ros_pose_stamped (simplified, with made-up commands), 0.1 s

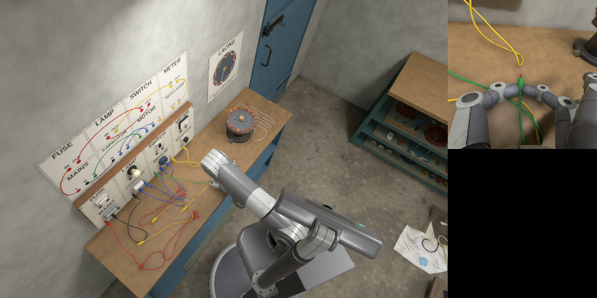R 577 60 833, 85 10 -53, 20 -97 15, 5, tips 0 -18 158, 30 118 162, 0 10 160, -30 121 160. Base. Camera -119 443 2381, 47 -26 -85, -38 -92 7
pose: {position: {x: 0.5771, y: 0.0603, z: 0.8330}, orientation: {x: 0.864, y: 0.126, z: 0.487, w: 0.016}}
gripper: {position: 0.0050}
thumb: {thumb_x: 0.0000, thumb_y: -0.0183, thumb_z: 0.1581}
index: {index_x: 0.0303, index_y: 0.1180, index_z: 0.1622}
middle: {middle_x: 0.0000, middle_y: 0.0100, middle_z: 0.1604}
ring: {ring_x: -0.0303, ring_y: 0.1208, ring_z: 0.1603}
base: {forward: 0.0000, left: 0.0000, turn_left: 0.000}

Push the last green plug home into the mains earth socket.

pose: {position: {x: 0.5779, y: 0.0582, z: 0.8329}, orientation: {x: 0.863, y: 0.128, z: 0.489, w: 0.021}}
gripper: {position: 0.0000}
thumb: {thumb_x: 0.0000, thumb_y: -0.0007, thumb_z: 0.1487}
index: {index_x: 0.0303, index_y: 0.1100, index_z: 0.1682}
middle: {middle_x: 0.0000, middle_y: -0.0141, middle_z: 0.1435}
ring: {ring_x: -0.0303, ring_y: 0.1137, ring_z: 0.1655}
